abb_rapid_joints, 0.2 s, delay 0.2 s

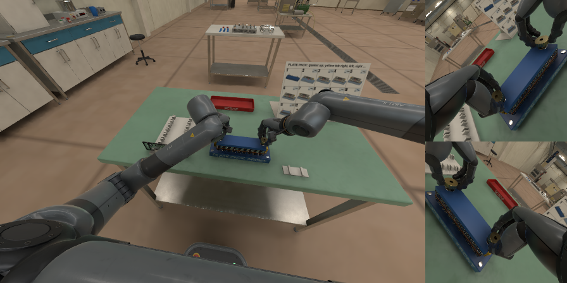R joints 80 79 -85 111 -109 43 -139, 548 -146 103, 3 1 -100, 94 34 3, 24, tips 17 25 123, 25 64 125, 6 65 124, -14 60 121. L joints 32 27 -37 118 23 -89 37, 551 37 101, 1 -1 -100, -94 35 -1, 23, tips 16 -25 123, 25 -64 125, 6 -64 124, -14 -60 121. Torso joints 641. Base. Camera 127 11 543, 65 9 -75, 14 -99 0
T_ROB_R: MoveAbsJ [80.4,79.2,-84.5,111.2,-108.9,43.5,-138.9], vmax, fine, tool0;
T_ROB_R: g_MoveTo 23.7;
T_ROB_R: Set_thumb [16.5,24.6,123.2];
T_ROB_R: Set_index [25.1,64.4,124.6];
T_ROB_R: Set_middle [5.6,65.0,124.0];
T_ROB_R: Set_ring [-13.7,60.1,121.1];
T_ROB_L: MoveAbsJ [32.2,27.1,-37.5,118.3,23.1,-89.2,37.1], vmax, fine, tool0;
T_ROB_L: g_MoveTo 22.9;
T_ROB_L: Set_thumb [16.4,-24.6,123.3];
T_ROB_L: Set_index [25.1,-64.4,124.6];
T_ROB_L: Set_middle [5.6,-63.6,123.8];
T_ROB_L: Set_ring [-13.8,-60.4,121.2];
Set_torso [640.8];
Set_base [0.0,0.0,0.0];

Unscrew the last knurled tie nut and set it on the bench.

T_ROB_R: MoveAbsJ [80.4,79.2,-84.5,110.8,-108.5,43.4,-139.4], vmax, fine, tool0;
T_ROB_R: g_MoveTo 8.2;
T_ROB_R: Set_thumb [19.5,44.5,118.2];
T_ROB_R: Set_index [24.1,52.3,120.5];
T_ROB_R: Set_middle [5.6,61.7,123.1];
T_ROB_R: Set_ring [-13.8,60.3,121.2];
T_ROB_L: MoveAbsJ [32.6,26.9,-37.4,118.0,23.2,-89.3,37.0], vmax, fine, tool0;
T_ROB_L: g_MoveTo 8.0;
T_ROB_L: Set_thumb [18.5,-42.9,118.9];
T_ROB_L: Set_index [24.2,-53.0,121.2];
T_ROB_L: Set_middle [5.6,-60.3,122.7];
T_ROB_L: Set_ring [-13.9,-60.5,121.2];
